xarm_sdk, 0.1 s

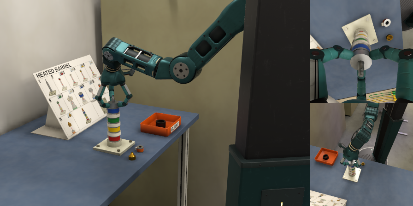R 392 424 168, -1 1 -100, -100 -9 1, 35, tips 0 -26 135, 22 13 135, -22 13 136. Base. Camera -1011 436 652, 94 -11 -32, -12 -99 0
arm.set_servo_cartesian([392.4, 423.6, 168.1, 179.5, 0.4, -84.9])
arm.set_gripper_position(202)
arm.move_thumb(0.0, -26.0, 135.2)
arm.move_index(22.3, 12.9, 135.1)
arm.move_middle(-22.4, 12.9, 135.6)
base.move(0.0, 0.0, 0.0)

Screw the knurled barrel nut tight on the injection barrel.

arm.set_servo_cartesian([392.8, 423.7, 168.5, 179.6, 0.3, -114.4])
arm.set_gripper_position(117)
arm.move_thumb(0.0, -19.9, 131.8)
arm.move_index(13.4, 8.5, 130.3)
arm.move_middle(-12.8, 7.2, 129.9)
